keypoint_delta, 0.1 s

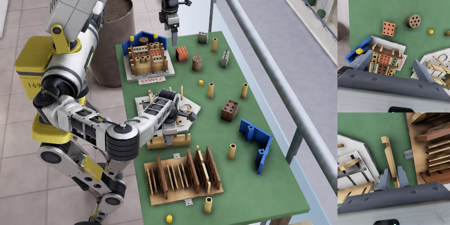R -17 1066 836, 0 100 0, 11 0 -99, 22. L -6 940 1301, 1 100 0, 27 -1 -96, 110. Base. Camera 1112, -1 74 67, 100 2 0

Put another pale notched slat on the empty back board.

R500500500502500478497500522 L500500500 B500500500
